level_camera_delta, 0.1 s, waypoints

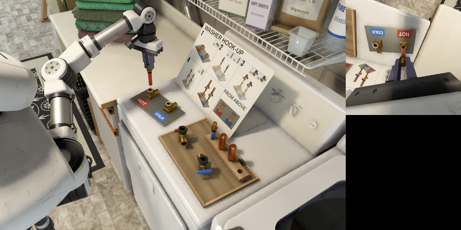R -97 644 949, 1 100 0, -86 0 51, 14. Base. Camera 1730, 0 70 72, 100 0 0

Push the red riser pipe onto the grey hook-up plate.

R500502500500500500486 B499500500
